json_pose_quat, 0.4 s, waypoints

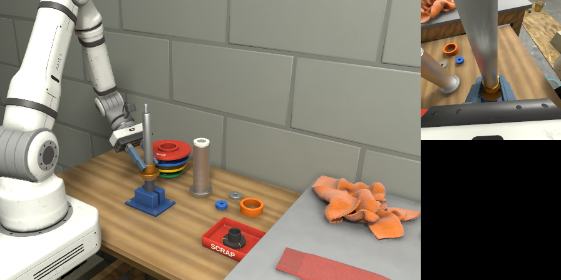R 386 -56 131, -14 -78 -61, -98 18 0, 32. Camera -396 -773 643, 77 50 -38, 55 -83 2
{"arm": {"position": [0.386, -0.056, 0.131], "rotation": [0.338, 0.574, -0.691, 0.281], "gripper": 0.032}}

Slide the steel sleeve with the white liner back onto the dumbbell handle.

{"arm": {"position": [0.386, -0.056, 0.128], "gripper": 0.060}}
